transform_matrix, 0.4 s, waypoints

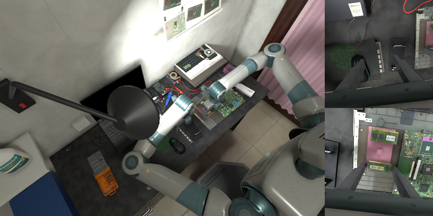R 502 -151 30, 0 0 -100, -6 -100 0, 78. L 523 76 119, 0 0 -100, 0 -100 0, 80. Base. Camera 243 392 1131, 39 -27 -88, -64 -76 -5
right matrix: 0.998 -0.059 -0.004 0.502 -0.059 -0.998 0.004 -0.151 -0.005 -0.003 -1.000 0.030; gripper: 0.078
left matrix: 1.000 -0.004 -0.002 0.523 -0.004 -1.000 0.004 0.076 -0.002 -0.004 -1.000 0.119; gripper: 0.080
base: 0.000 0.000 0.000

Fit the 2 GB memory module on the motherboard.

right matrix: 0.998 -0.060 -0.005 0.502 -0.060 -0.998 0.005 -0.151 -0.005 -0.004 -1.000 0.029; gripper: 0.027
